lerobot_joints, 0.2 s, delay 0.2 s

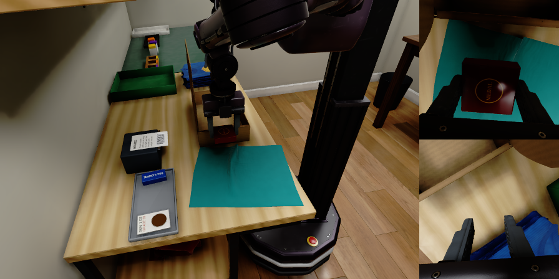R joints 106 73 -124 139 -64 -23 75, 349 -237 139, 26 5 -97, 93 -27 24, 37. L joints 98 54 -120 134 -70 -13 84, 309 196 108, 0 0 -100, -99 -14 0, 63. Torso joints 776. Base. Camera 316 790 548, 5 -79 -62, -100 -2 -6
{"right_j1.pos": 106.0, "right_j2.pos": 73.4, "right_j3.pos": -124.0, "right_j4.pos": 139.4, "right_j5.pos": -64.1, "right_j6.pos": -22.9, "right_j7.pos": 75.2, "right_grip.pos": 33, "left_j1.pos": 97.8, "left_j2.pos": 54.1, "left_j3.pos": -119.9, "left_j4.pos": 133.7, "left_j5.pos": -69.6, "left_j6.pos": -12.9, "left_j7.pos": 84.1, "left_grip.pos": 57, "t1.pos": 776.1, "forward.pos": 0.0, "left.pos": 0.0, "turn_left.pos": 0.0}

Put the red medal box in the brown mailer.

{"right_j1.pos": 105.8, "right_j2.pos": 73.5, "right_j3.pos": -124.1, "right_j4.pos": 139.4, "right_j5.pos": -63.9, "right_j6.pos": -23.2, "right_j7.pos": 75.0, "right_grip.pos": 33, "left_j1.pos": 92.5, "left_j2.pos": 31.9, "left_j3.pos": -114.2, "left_j4.pos": 128.1, "left_j5.pos": -70.4, "left_j6.pos": -12.1, "left_j7.pos": 102.1, "left_grip.pos": 54, "t1.pos": 777.8, "forward.pos": -0.2, "left.pos": 0.2, "turn_left.pos": 0.0}
